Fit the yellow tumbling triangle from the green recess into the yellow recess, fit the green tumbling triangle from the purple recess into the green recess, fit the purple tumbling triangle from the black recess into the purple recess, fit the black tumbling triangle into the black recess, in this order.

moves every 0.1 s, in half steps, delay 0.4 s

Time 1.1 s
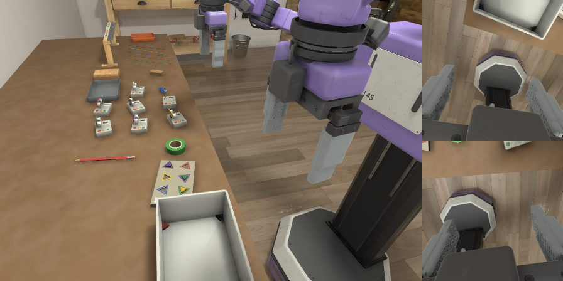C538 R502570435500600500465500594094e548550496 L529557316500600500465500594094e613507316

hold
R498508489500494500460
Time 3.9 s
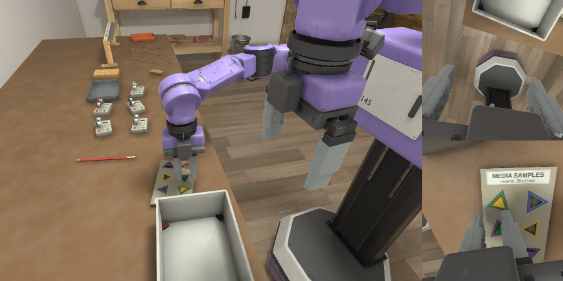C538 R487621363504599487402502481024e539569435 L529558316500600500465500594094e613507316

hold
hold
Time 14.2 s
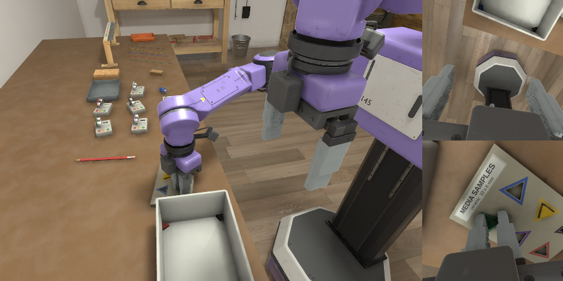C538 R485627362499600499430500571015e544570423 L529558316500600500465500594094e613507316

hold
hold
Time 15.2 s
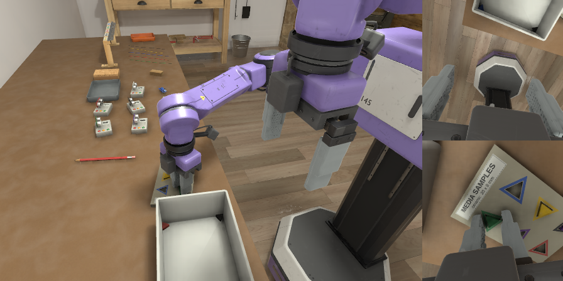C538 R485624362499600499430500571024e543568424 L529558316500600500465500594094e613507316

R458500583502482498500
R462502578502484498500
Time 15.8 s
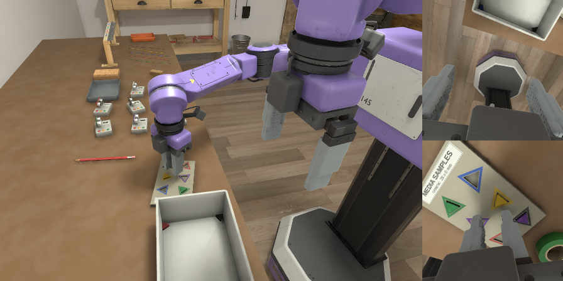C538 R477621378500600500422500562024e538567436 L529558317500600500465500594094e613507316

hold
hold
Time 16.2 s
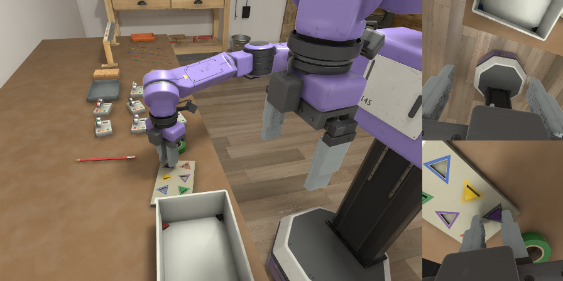C538 R474623384500600500419500558024e537568439 L529558316500600500465500594094e613507316

R500516500
R502520500
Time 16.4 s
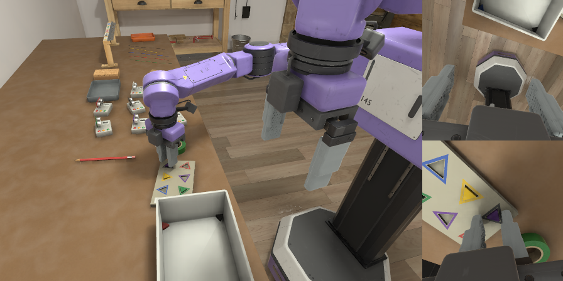C538 R474623384500600500419500558024e538568438 L529558316500600500465500594094e613507316

R502516498
R500510500
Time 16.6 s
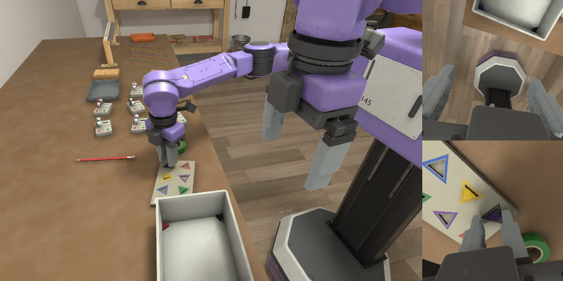C538 R474623384500600500419500558024e538568438 L529558316500600500465500594094e613507316

R500506500
hold
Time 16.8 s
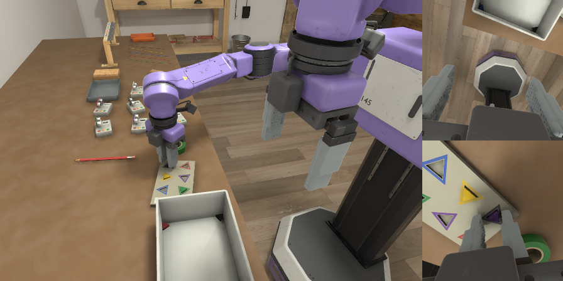C538 R474625384500600500419500558024e538569438 L529558316500600500465500594094e613507316

hold
hold
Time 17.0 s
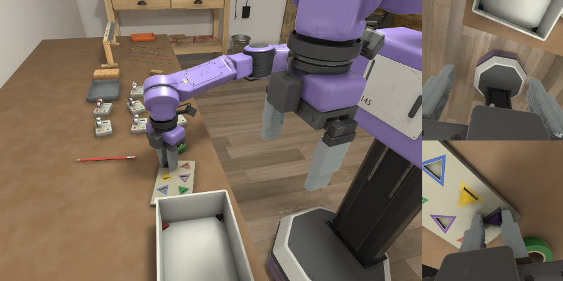C538 R474626384500600500419500558024e538569438 L529558316500600500465500594094e613507316

R500500500500500500487
hold
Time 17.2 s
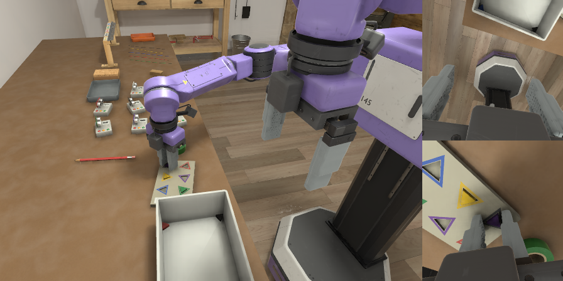C538 R474626384500600500419500558024e538569438 L529558316500600500465500594094e613507316

hold
hold
R500496500
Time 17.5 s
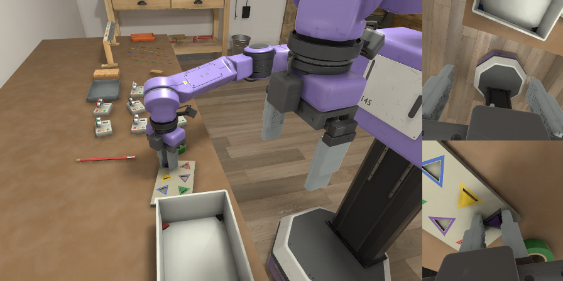C538 R474626384500600500419500558024e538569438 L529558316500600500465500594094e613507316

R500490500500500500495
R502480498500496500500
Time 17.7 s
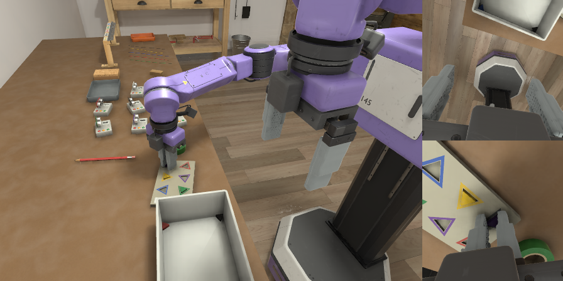C538 R474626384500600500419500558015e538569438 L529558316500600500465500594094e613507316

R505474497500488500500
R509474494500478500500
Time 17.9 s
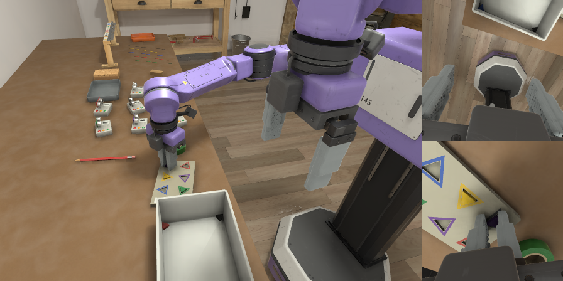C538 R474626384500600500419500558015e538569438 L529558316500600500465500594094e613507316

R512482490500466500500e500498508
R515490487500458500500
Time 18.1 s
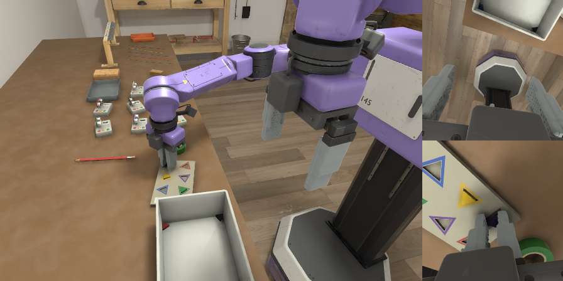C538 R474625384500600500418500558015e538569438 L529558316500600500465500594094e613507316

R515498487500456500500
R515500487500456500500
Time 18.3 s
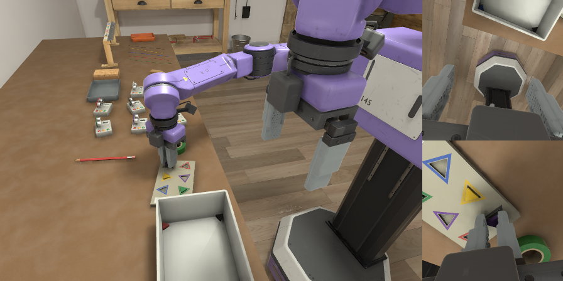C538 R474623384500600500415500553015e537567439 L529558316500600500465500594094e613507316

R517500487500456500500
R517500487500454500500
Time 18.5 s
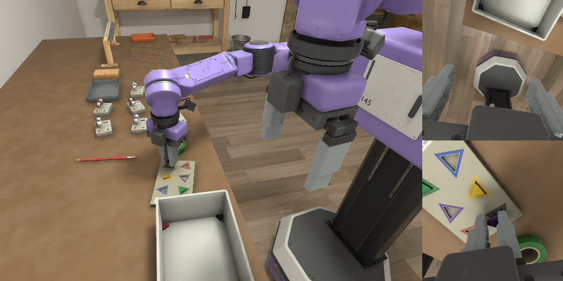C538 R476621383500600500409500542015e537568439 L529558316500600500465500594094e613508316

R517500487500454500500
R515500487500454500500
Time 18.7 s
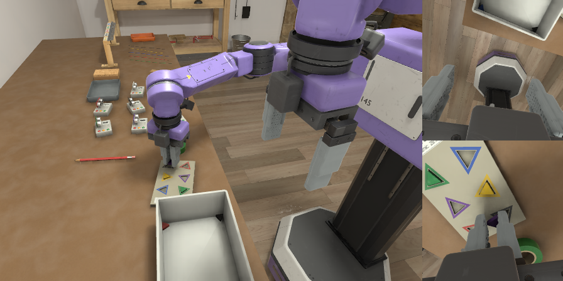C538 R477621381500600500404500529015e537568440 L529558316500600500465500594094e613508316

R515500487500456500500
R515500487500456500500
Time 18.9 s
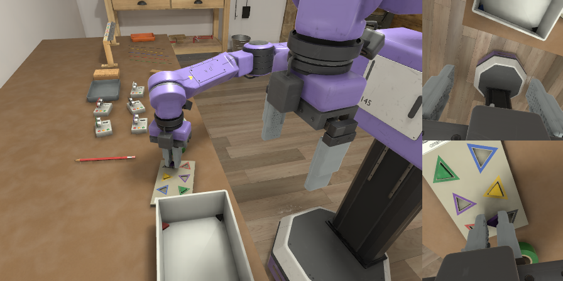C538 R478621380500600500401500515015e537567440 L529558316500600500465500594094e613508316

R517500487500456500500
R517500487500456500500
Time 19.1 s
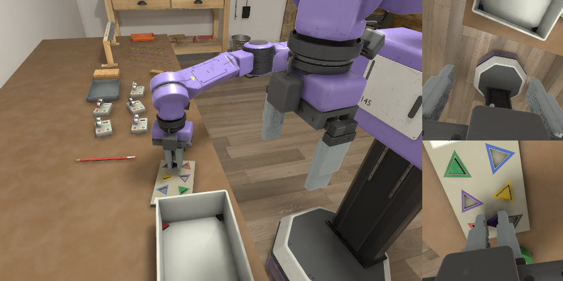C538 R480622379500600500400500500015e537567440 L529558316500600500465500594094e613508316

R517500487500454500500
R515500487500454500500
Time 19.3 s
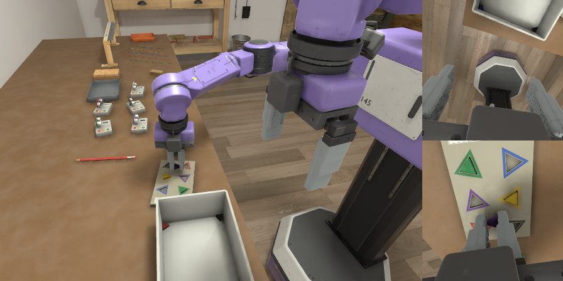C538 R481622378500600500401500487015e537567440 L529558316500600500465500594094e613508316

R515502487500454500500
R513506488500458500500
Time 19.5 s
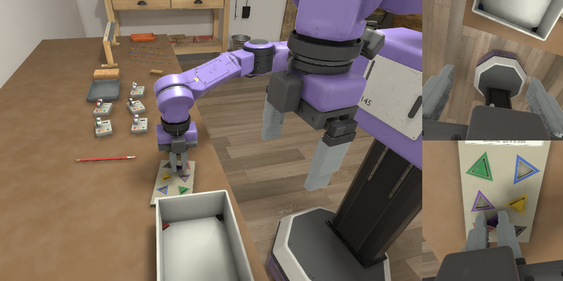C538 R483622377500600500404500473015e537567441 L529558316500600500465500594094e613508316

R510512490500462500500
R507512495500472500500
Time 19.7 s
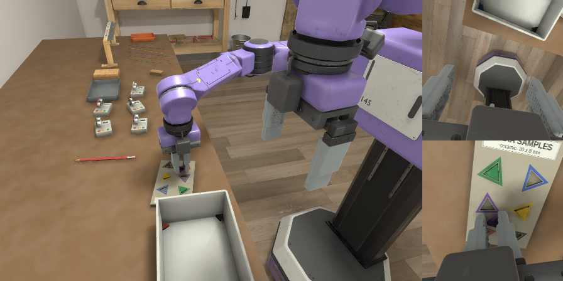C538 R484622375500600500409500459015e537567440 L529558316500600500465500594094e613508316

R502508498500484500500
R500502500
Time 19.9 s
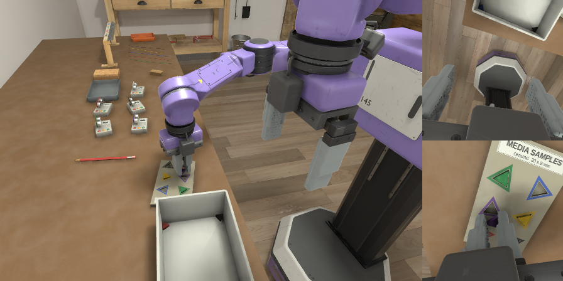C538 R485622374500600500415500447015e537566440 L529558316500600500465500594094e613508316

R500500500
hold
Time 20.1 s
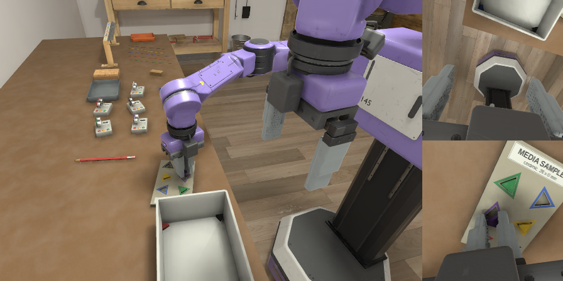C538 R486623373500600500421500439015e537567440 L529558316500600500465500594094e613508316

hold
R500502500504498503500
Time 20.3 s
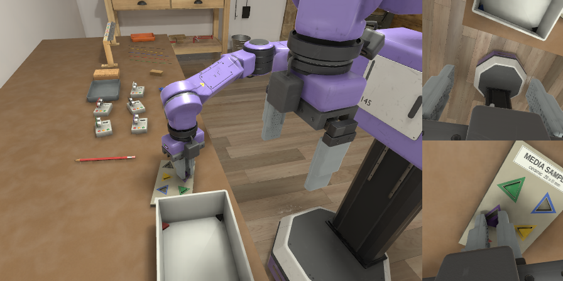C538 R486624373500600500423500437015e537567440 L529558316500600500465500594094e613508316

R502504500507496507500
R502506498
R502508498
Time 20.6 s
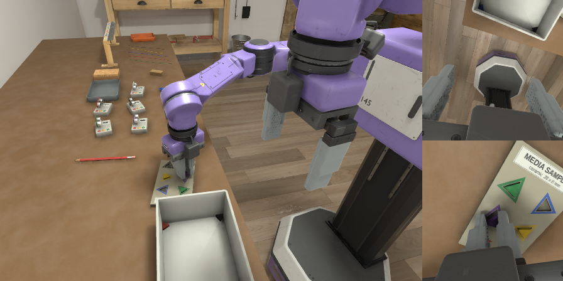C538 R486624373500600500423500437015e537567440 L529558316500600500465500594094e613508316

R500508500
R500510500
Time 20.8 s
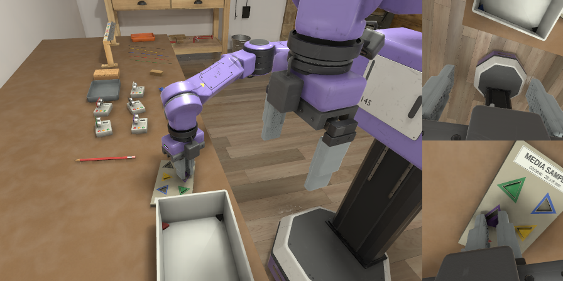C538 R486624374498600502423500436015e537567440 L529558316500600500465500594094e613508316

R500508500
R500508500
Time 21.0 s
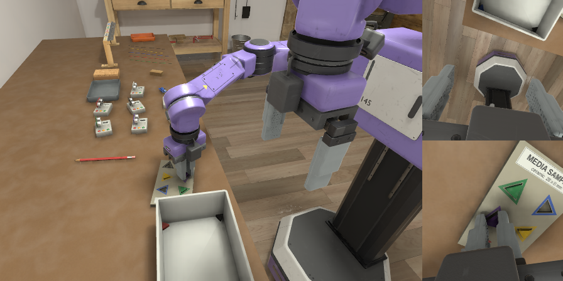C538 R486625373496600503424499435015e537567440 L529558316500600500465500594094e613508316

hold
hold
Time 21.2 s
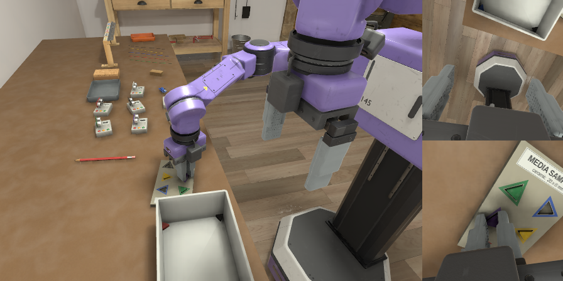C538 R486626373497600503424499435015e537567440 L529558316500600500465500594094e613508316

hold
R500500500500500500510
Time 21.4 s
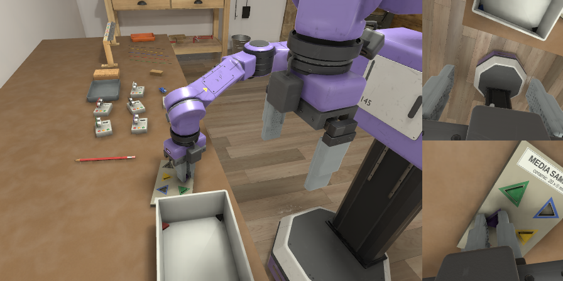C538 R486626373497600503424499435015e537568440 L529558316500600500465500594094e613508316

R500500500500500500509
R502498500
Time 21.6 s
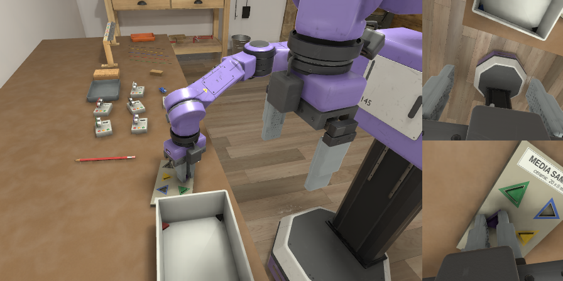C538 R486627373496600503424499435015e537568440 L529558316500600500465500594094e613508316

R502488498500498500500
R503474495500494500500
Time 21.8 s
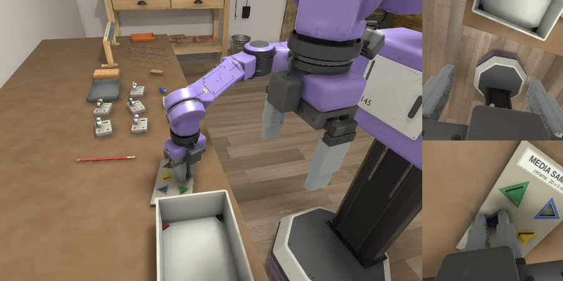C538 R486627373496600503424499435025e537568440 L529558316500600500465500594094e613508316

R509458486500482500500
R515448475500468498500
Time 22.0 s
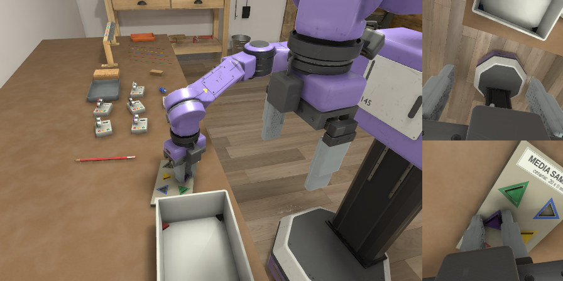C538 R486627373497600503424499435024e537568440 L529558316500600500465500594094e613508316

R521444466500460498500
R522446462500456498476
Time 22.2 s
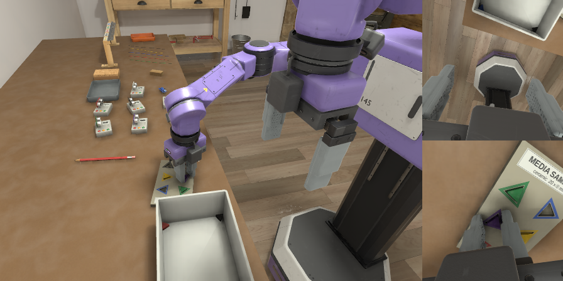C538 R486625373496600503425499434024e537567440 L529558316500600500465500594094e613508316

R525448460500456498500
R525452458500456498500
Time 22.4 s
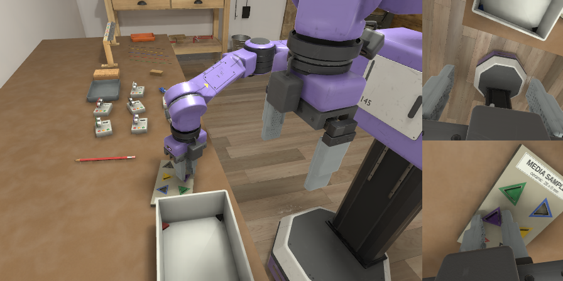C538 R488620371496600503430499428024e537564439 L529558316500600500465500594094e613508316

R525456456500456498500
R528462453498456498500
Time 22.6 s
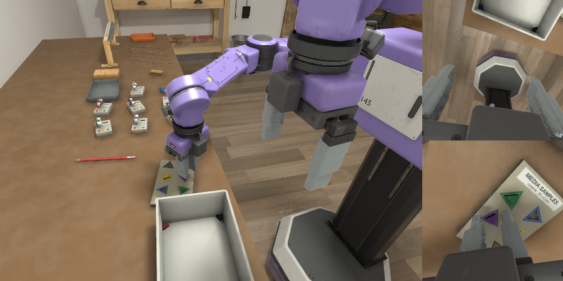C538 R489615368497600502441500420006e538562436 L529558316500600500465500594094e613508316

R529468449498456498500
R531476447498456500500
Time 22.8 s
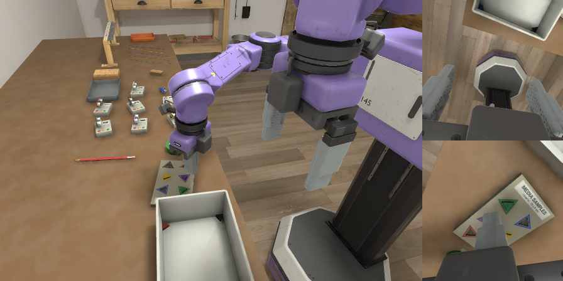C538 R492611364497600502452500412000e539559433 L529558316500600500465500594094e613508316

R534484442498456500500
R537490438498456500500
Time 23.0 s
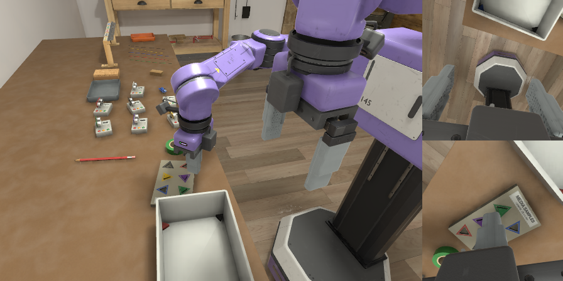C538 R494607360497600502465501406000e541557429 L529558316500600500465500594094e613508316

R538496434498456498500
R538500436498458500500
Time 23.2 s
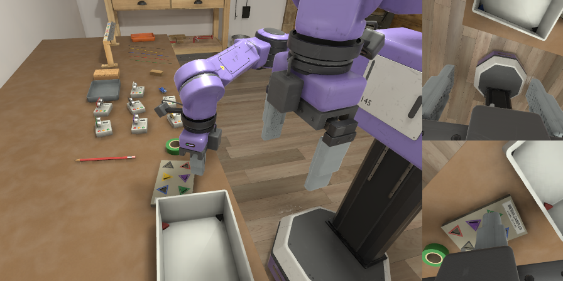C538 R497605355498600501478500402000e543556425 L529558316500600500465500594094e613508316

R532504445498466500500
R523506460500474500500
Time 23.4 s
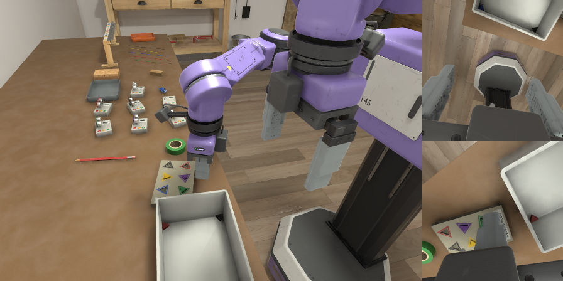C538 R500604350498600500492500400000e545555421 L529558316500600500465500594094e613508316

R513504478500484500500
hold
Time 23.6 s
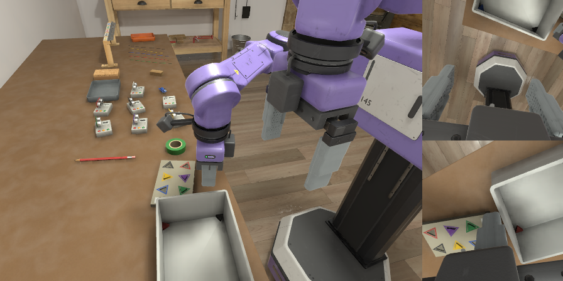C538 R503604344499600499505499400000e549555414 L529558316500600500465500594094e613508316

hold
hold
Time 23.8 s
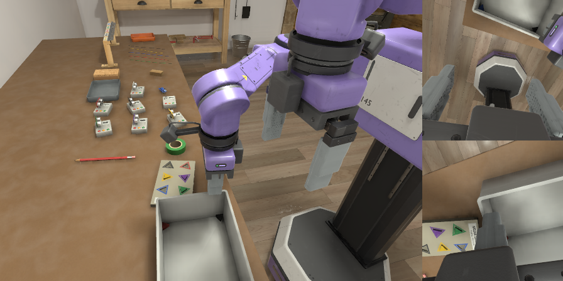C538 R506604340499600499514499401000e553556410 L529558316500600500465500594094e613508316

hold
R504508503
